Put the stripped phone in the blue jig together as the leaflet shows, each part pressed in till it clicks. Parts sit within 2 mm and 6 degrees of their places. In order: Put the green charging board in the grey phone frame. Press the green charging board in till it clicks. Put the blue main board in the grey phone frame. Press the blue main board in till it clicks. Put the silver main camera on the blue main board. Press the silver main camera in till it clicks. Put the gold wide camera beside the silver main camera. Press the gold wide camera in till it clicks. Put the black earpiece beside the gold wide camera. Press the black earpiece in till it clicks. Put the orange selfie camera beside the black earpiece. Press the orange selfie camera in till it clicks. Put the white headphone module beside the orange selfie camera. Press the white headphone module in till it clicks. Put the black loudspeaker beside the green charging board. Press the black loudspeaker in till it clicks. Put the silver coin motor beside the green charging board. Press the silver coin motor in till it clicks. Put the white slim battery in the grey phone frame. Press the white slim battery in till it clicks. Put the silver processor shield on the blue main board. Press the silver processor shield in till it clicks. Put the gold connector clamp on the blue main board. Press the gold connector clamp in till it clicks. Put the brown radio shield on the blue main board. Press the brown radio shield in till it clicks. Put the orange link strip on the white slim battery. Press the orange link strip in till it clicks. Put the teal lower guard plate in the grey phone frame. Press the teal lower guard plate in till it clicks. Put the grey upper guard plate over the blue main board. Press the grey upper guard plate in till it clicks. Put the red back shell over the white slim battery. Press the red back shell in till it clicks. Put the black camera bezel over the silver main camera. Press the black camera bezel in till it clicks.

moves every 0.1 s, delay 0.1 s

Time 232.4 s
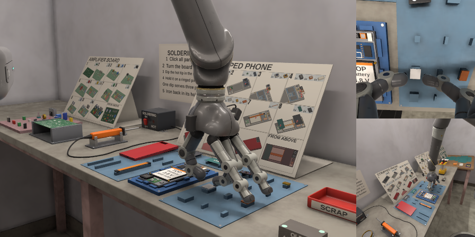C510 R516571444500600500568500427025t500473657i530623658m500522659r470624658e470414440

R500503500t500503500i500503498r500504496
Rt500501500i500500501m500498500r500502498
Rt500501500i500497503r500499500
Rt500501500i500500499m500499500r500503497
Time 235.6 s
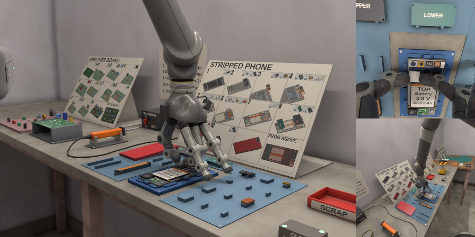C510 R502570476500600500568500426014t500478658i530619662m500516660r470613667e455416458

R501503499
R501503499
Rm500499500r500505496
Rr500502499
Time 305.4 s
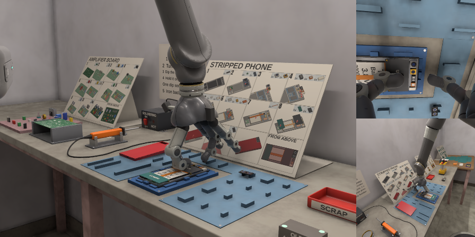C510 R510571478506600506573491568042t500467655i530624658m500532660r470625656e468416445

R500489502502502498500t500473522m500518517
R493488507502510500500t500474518m500515512
R485492514501519501500t500476511
R479496525501529502500t500483504m500503501
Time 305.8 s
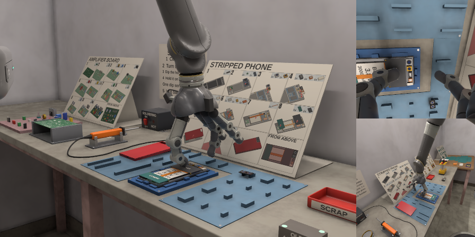C510 R510565480507600506580490560075t500452674i530624658m500551677r470625656e465412445

R473497534502536503500t500490500
R472497539502541502500t500499497
R471496541501544502500t500505498e455508538
R470498543501545503500t500505499e453512537
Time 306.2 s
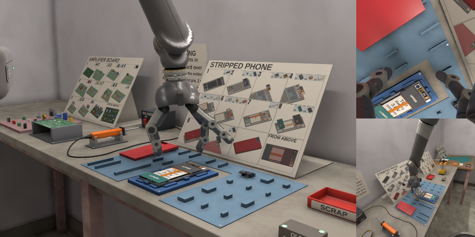C510 R499563495506600504600494506089t500440676i530624658m500552678r470625656e451412457

R471500543501545502500t500504500e456515533
R473502539501542502500e460517529
R475504535501537501500e465519525
R480508528501527501500e474518519
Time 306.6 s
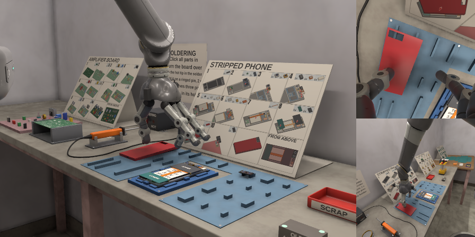C510 R486563513504600502582498442084t500445676i530624658m500552678r470625656e432419473

R486510519501517500500e484515513
R494506509500508500500
hold
hold
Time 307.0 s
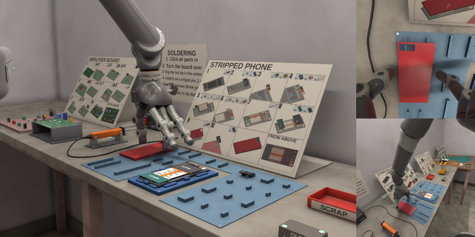C510 R481566521504600501566498425084t500445676i530624658m500552678r470625656e424426479

hold
R500505500
R500510500500499500500
R501510500
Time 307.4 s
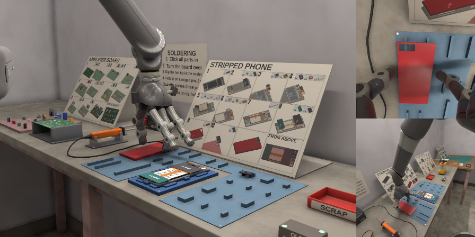C510 R481567521504600501567498426084t500445676i530624658m500552678r470625656e424426479

R501506500
hold
hold
Rt500504500m500496500
Rt500505500m500495500
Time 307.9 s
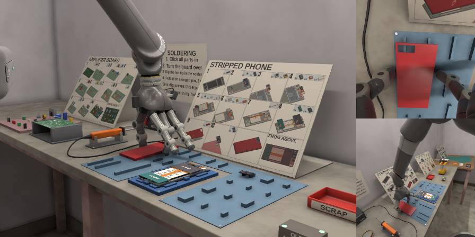C510 R482570521504600501567498426084t500445676i530624658m500552678r470625656e425428480

Rm500495500
Rt500505499m500495498
Rt500505497m500495496
hold
